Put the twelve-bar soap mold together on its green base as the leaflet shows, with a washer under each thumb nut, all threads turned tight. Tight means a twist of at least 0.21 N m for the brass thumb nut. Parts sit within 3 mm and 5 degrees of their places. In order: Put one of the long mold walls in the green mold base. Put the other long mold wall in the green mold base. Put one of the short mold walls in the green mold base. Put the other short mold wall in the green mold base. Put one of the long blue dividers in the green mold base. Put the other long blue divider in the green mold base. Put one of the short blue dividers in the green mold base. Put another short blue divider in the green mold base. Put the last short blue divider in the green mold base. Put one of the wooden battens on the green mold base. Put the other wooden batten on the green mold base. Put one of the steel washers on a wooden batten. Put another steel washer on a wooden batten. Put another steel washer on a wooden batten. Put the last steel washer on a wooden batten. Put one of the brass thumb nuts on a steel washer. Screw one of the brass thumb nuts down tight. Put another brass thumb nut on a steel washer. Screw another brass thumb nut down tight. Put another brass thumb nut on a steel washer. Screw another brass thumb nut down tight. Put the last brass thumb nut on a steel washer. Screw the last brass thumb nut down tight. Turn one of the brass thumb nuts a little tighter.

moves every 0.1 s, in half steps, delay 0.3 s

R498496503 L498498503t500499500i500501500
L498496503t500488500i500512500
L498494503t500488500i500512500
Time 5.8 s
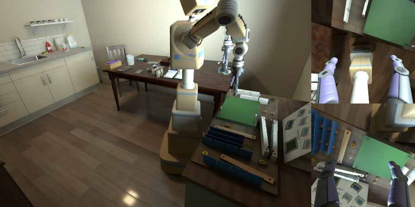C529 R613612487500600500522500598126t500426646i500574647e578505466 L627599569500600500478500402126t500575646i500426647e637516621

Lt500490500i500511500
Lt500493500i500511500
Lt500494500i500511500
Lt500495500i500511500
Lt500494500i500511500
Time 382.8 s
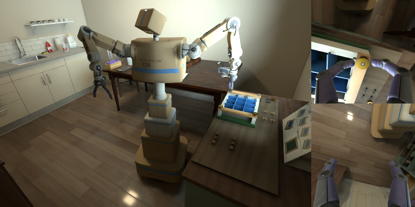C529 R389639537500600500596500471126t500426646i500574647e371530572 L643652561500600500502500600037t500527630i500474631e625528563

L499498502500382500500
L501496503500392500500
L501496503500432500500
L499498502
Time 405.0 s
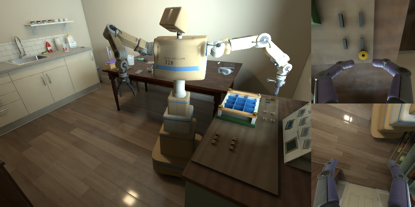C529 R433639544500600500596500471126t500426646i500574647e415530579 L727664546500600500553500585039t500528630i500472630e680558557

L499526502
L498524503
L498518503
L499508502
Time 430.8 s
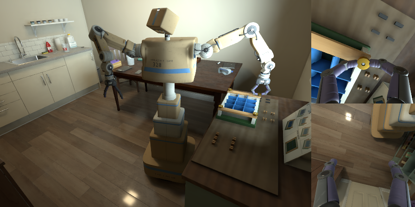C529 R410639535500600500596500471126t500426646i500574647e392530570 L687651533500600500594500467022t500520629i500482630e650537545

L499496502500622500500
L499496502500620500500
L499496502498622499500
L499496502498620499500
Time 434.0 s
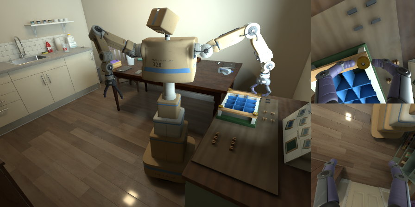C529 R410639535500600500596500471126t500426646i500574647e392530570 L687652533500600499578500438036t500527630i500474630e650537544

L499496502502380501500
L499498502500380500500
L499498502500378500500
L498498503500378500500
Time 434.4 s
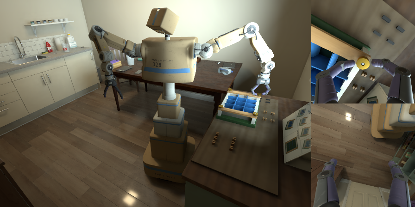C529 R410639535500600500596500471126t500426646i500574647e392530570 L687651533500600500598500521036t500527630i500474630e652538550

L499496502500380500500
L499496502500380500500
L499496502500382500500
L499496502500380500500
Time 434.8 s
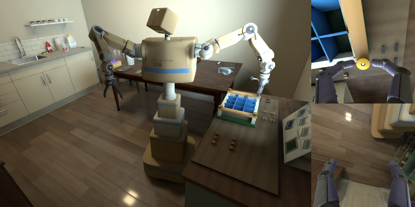C529 R410639535500600500596500471126t500426646i500574647e392530570 L687652533500600499545500589036t500527630i500474630e653541556

L499498502500380500500
L499498502500380500500
L499498502500380500500
L498496503500390500500
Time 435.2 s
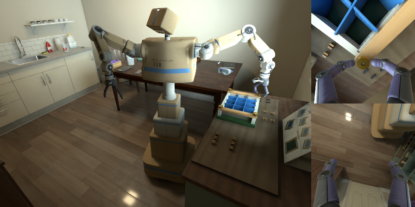C529 R410639535500600500596500471126t500426646i500574647e392530570 L687651533500600500461501592036t500527630i500474630e654545561

L498496503500428500500
hold
L501498503500496500500
hold
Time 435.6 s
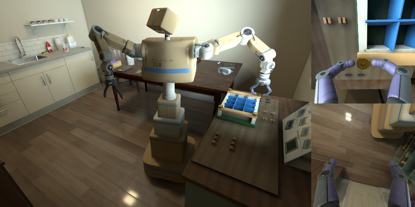C529 R410639535500600500596500471126t500426646i500574647e392530570 L687651533500600500409500542036t500527630i500474630e654549565

hold
Lt500495500i500505500
hold
Li500505500
Lt500498500i500505500
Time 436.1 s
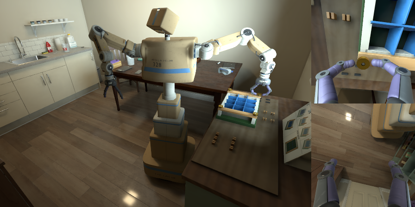C529 R410639535500600500596500471126t500426646i500574647e392530570 L687652533500600500408500540036t500527630i500474630e654549565

Lt500498500i500505500
Lt500502500i500501500
Lt500497498i500507496
Lt500492495i500515492
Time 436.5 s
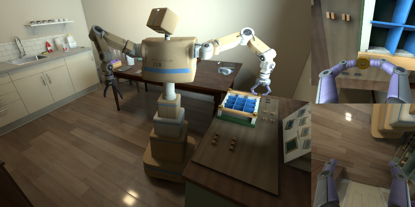C529 R410639535500600500596500471126t500426646i500574647e392530570 L687652533500600500408500540026t500523630i500480631e654549565

L498496503500508500500t500489494i500519489
L498496503500550500500
L498496503500594500500t500488495i500520490
L498494503500616500500
L498494503500620500500
L498496503500620500500i500520489
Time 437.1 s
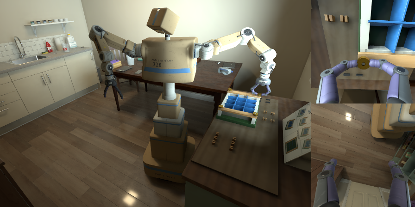C529 R410639535500600500596500471126t500426646i500574647e392530570 L687652533500600500420500561022t500521629i500482629e654547563

L498496503500622500500
L498496503500624500500
L498496503500622500500
L499496504500620500500
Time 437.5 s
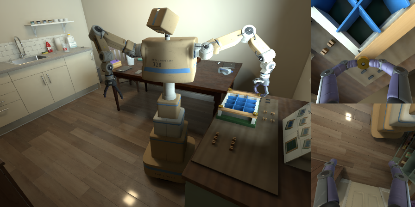C529 R410639535500600500596500471126t500426646i500574647e392530570 L687652533500600500495500600022t500520629i500482630e653542558

L501496503499618502500
L501496503500622500500
L501496503498624499500
L501496503498624499500
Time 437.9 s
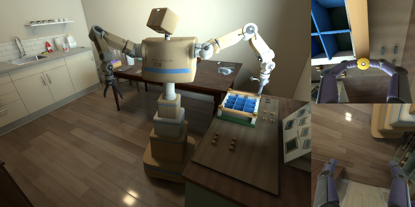C529 R410639535500600500596500471126t500426646i500574647e392530570 L687652533500600500574500568022t500520629i500482630e652539553

L501496503498622499500
L501496503500620500500
L501496503500622500500
L501496503498622499500
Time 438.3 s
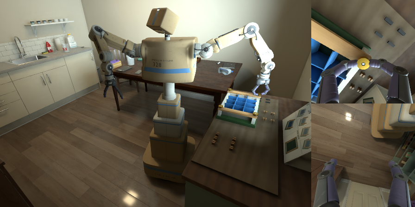C529 R410639535500600500596500471126t500426646i500574647e392530570 L687652533500600500599500486022t500520629i500482630e651537547

L501496503498622499500
L501496503500622500500
L502496501500620500500
L500496500500622500500
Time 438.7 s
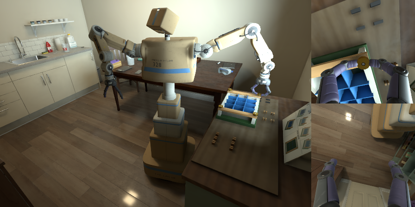C529 R410639535500600500596500471126t500426646i500574647e392530570 L687652533500600500551500414022t500520629i500482630e650537540

L500496500497620501500
L499496502497620501500
L499496502500622500500
L499496502500624500500
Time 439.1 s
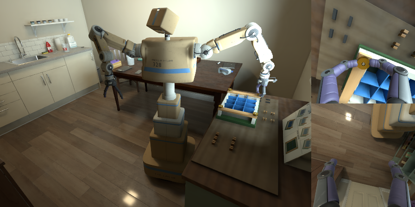C529 R410639535500600500596500471126t500426646i500574647e392530570 L687652533500600501467501406022t500520629i500482630e648538534

L499496502500622500500
L499496502500620500500
L499496502500612500500
L499496502499572502500
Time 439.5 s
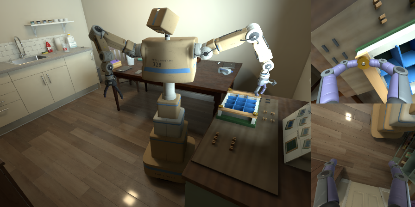C529 R410639535500600500596500471126t500426646i500574647e392530570 L687652533500600500406500467022t500520629i500482630e647540528

hold
L498496503500504500500
hold
hold
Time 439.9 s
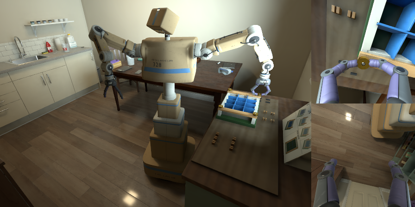C529 R410639535500600500596500471126t500426646i500574647e392530570 L687652533500600500405500530022t500520629i500482630e647542525

hold
hold
L499496502498498499500t500494497i500511495
L499496502498490499500t500501500i500501500
L499496502500452500500t500502500i500498500
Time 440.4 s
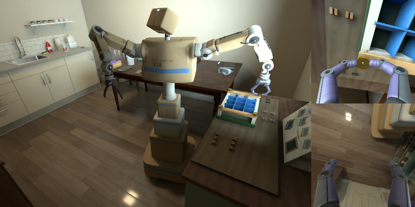C529 R410639535500600500596500471126t500426646i500574647e392530570 L687652533500600500405500530022t500520629i500482630e647541525

L499498502500414500500t500504500i500496500
L498498503500392500500t500506501i500493499
L498496503500388500500t500506500i500493499
L499496502500386500500t500502500i500496500
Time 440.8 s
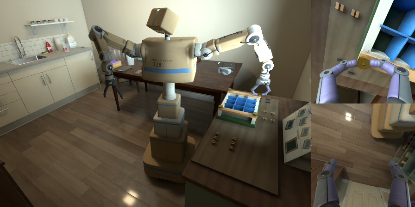C529 R410639535500600500596500471126t500426646i500574647e392530570 L687652533500600500400500497027t500523630i500479631e647540527

L501496503500384500500
L501498503500384500500
L499498502500384500500t500499500i500501500
L499496502500384500500
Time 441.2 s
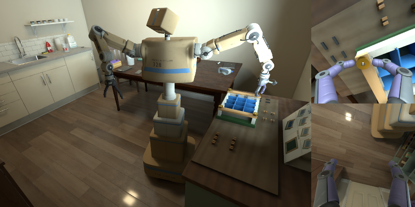C529 R410639535500600500596500471126t500426646i500574647e392530570 L687652533500600500434500424038t500528630i500473630e648538532

L498496503501386498500
L498496503501384498500
L499496502500384500500
L499496502500384500500
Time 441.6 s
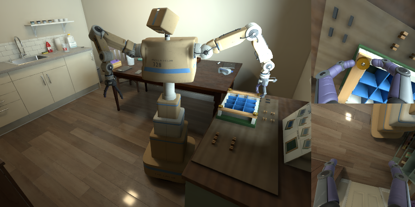C529 R410639535500600500596500471126t500426646i500574647e392530570 L687652533500600500513500401036t500527630i500474630e649537537

L499498502500384500500
L499498502500384500500
L499496502500384500500
L499496502500384500500
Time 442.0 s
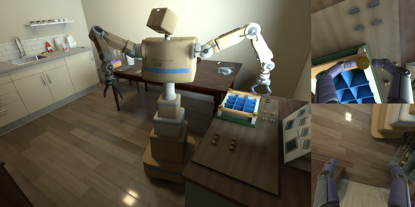C529 R410639535500600500596500471126t500426646i500574647e392530570 L687652533500600500582500443036t500527630i500474630e650537543

L499498502500386500500
L499498502500386500500
L498496503500390500500
L498496503500434500500
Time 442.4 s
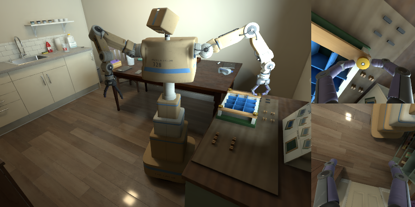C529 R410639535500600500596500471126t500426646i500574647e392530570 L687652533500600500597500523036t500527630i500474630e651538549

L499498502500474500500
hold
hold
Lt500495500i500505500
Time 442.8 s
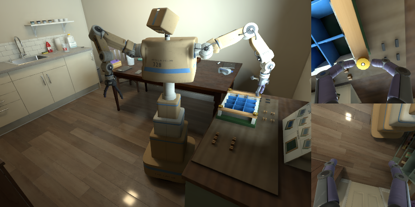C529 R410639535500600500596500471126t500426646i500574647e392530570 L687652533500600500573500569036t500527630i500474630e652539553

L499496502500500500500
Li500505500
Lt500498500i500505500
Lt500498500i500505500
Lt500500499i500503498
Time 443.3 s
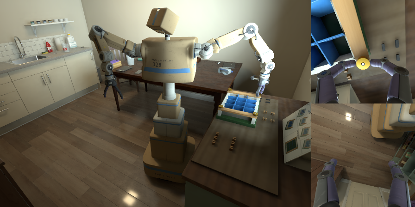C529 R410639535500600500596500471126t500426646i500574647e392530570 L687652533500600500573500569028t500522630i500478630e652539552

Lt500496497i500510495
Lt500491494i500517490
L499496504500506500500t500489495i500518490
L499496504500540500500t500488495i500519490
L501496503500576500500
L499496502498594499500
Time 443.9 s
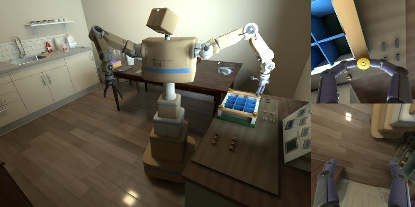C529 R410639535500600500596500471126t500426646i500574647e392530570 L687652533500600500573500568022t500521629i500482629e652539552

L499496502498600499500i500520490
L501496503500598500500
L501496503500598500500
L501496503500600500500
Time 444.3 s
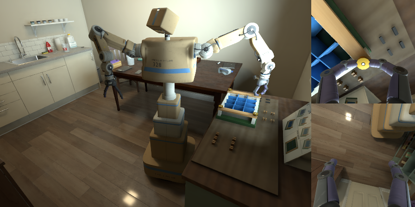C529 R410639535500600500596500471126t500426646i500574647e392530570 L687652533500600500598500521022t500520629i500481630e651538548

L501496503500600500500
L502496501500598500500
L502496501498592499500
L500496500498558499500
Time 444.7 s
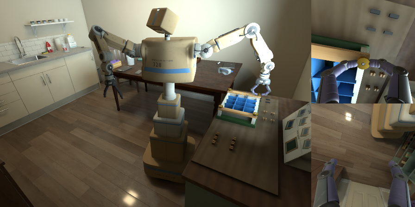C529 R410639535500600500596500471126t500426646i500574647e392530570 L687652533500600500587500451022t500520629i500481630e650537543

hold
hold
hold
L500496500500546500500
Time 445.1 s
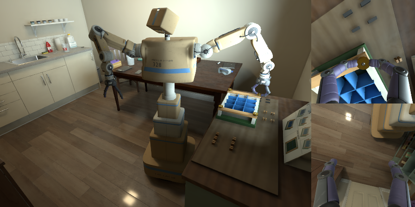C529 R410639535500600500596500471126t500426646i500574647e392530570 L687652533500600500551500414021t500520629i500482630e650537540

L500496500500582500500
L500496500500566500500
hold
L500496500497506501500
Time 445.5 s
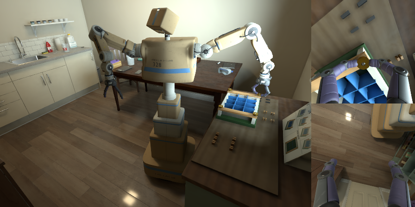C529 R410639535500600500596500471126t500426646i500574647e392530570 L687652533500600500532500405022t500520629i500481630e649537538

hold
L500498500500502500500
hold
hold
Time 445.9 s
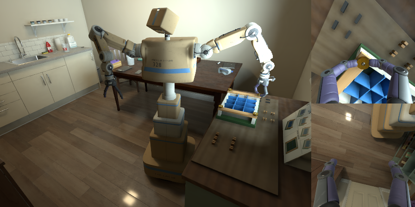C529 R410639535500600500596500471126t500426646i500574647e392530570 L687652533500600500514500401022t500520630i500481630e649537537

L500496500498546499500
L500496500498582499500
L500498500500566500500
L493498500501528503500
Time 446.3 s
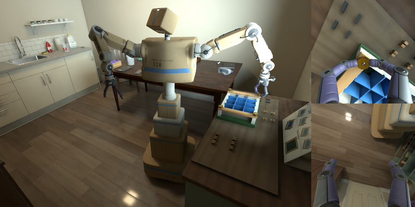C529 R410639535500600500596500471126t500426646i500574647e392530570 L687652533500600500511500401022t500520630i500481630e649537536

hold
hold
Lt500491496i500515493
L491498503500494500500t500497499i500505498
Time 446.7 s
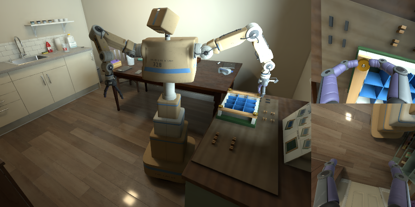C529 R410639535500600500596500471126t500426646i500574647e392530570 L688652533500600500474500404021t500520629i500482630e649537534

L491498503500472500500t500501500i500499500
L491498503499450502500t500503500i500498500
L492498502499436502500t500505500i500496499
L494498501500436500500t500507501i500494499
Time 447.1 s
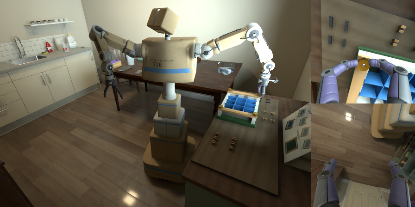C529 R410639535500600500596500471126t500426646i500574647e392530570 L688652533501600500477500403022t500521630i500481631e649537535

L499498502500458500500t500504500i500494499
Li500496500
Lt500499499i500499500
Lt500499500i500501501
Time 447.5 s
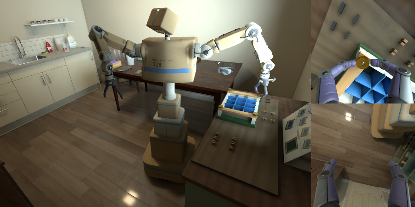C529 R410639535500600500596500471126t500426646i500574647e392530570 L687652533500600500518500402035t500527631i500476630e649537537

Lt500493500i500504501
Lt500495500i500505500
Li500505500
Lt500499500i500505500
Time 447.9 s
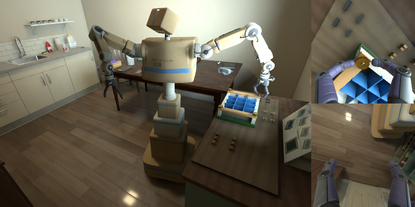C529 R410639535500600500596500471126t500426646i500574647e392530570 L687652533500600500522500402034t500525630i500474631e649537537

Lt500499500i500505500
Lt500498500i500500499
Lt500501500i500501499
Lt500495497i500512495
Lt500488493i500522488
Lt500484491i500527483
L500496500500492500500i500525484
L497496501500452500500t500484491i500526484
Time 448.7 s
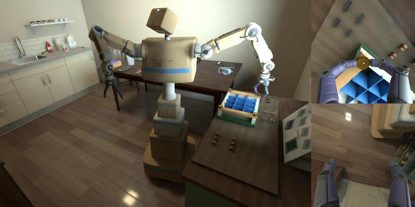C529 R410639535500600500596500471126t500426646i500574647e392530570 L687652533500600500522500402023t500520629i500481630e649537538

L497494501500408500500
L497494501500386500500
L499496502500386500500
L499496502500424500500
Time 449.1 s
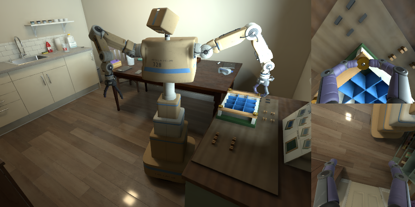C529 R410639535500600500596500471126t500426646i500574647e392530570 L687652533500600500543500410021t500519629i500482630e650537540

hold
hold
hold
L499496502500450500500
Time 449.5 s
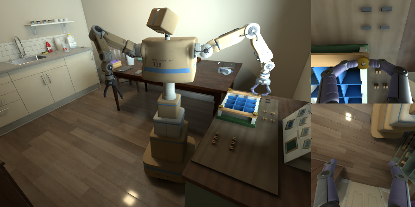C529 R410639535500600500596500471126t500426646i500574647e392530570 L687652533500600500588500453021t500519629i500482630e650537544

L499496502500402500500
L499496502500382500500
L499496502500388500500
L499496502500428500500
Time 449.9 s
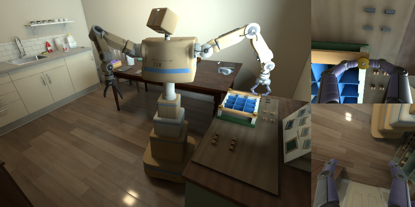C529 R410639535500600500596500471126t500426646i500574647e392530570 L687652533500600500597500475021t500519629i500482630e651537546

L498496503500474500500
hold
hold
hold
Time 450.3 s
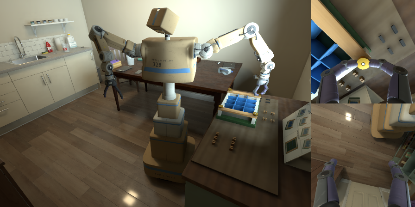C529 R410639535500600500596500471126t500426646i500574647e392530570 L687652533500600499593500538021t500519629i500482630e652538550

hold
hold
L496496502
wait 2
L496496502500452500500
L496496502500402500500
L498496503500382500500
L498496503500380500500
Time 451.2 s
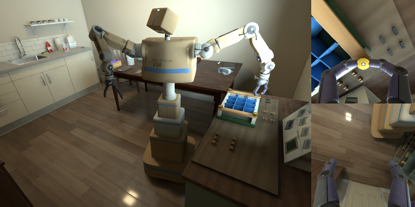C529 R410639535500600500596500471126t500426646i500574647e392530570 L687652533500600500591500541021t500520629i500482630e652538551

L496496502500380500500
L496496502500380500500
L496496502500380500500
L496496502500386500500
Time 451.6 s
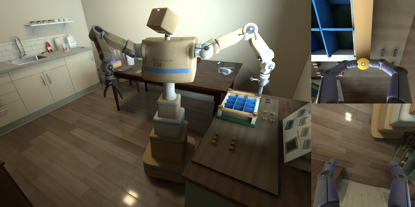C529 R410639535500600500596500471126t500426646i500574647e392530570 L687652533500600500530500596021t500520629i500482630e653541556

L495496504500426500500
hold
hold
hold
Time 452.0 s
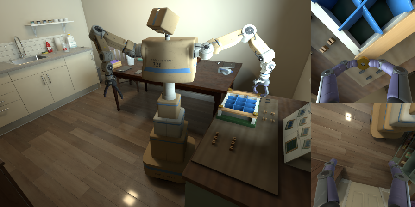C529 R410639535500600500596500471126t500426646i500574647e392530570 L687652533500600500451500587021t500519629i500482630e654544561

L496496502500548500500t500485492i500524486
L496496502500596500500t500486493i500523487
L496496502500618500500t500487493i500522487
L496496502500622500500i500521488
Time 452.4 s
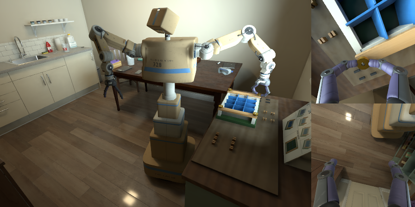C529 R410639535500600500596500471126t500426646i500574647e392530570 L687652533500600500450500586021t500519629i500482630e654544560

L496496502500622500500t500487493
L496496502499620502500i500520489
L496496502499622502500t500488494
L498496503498620499500
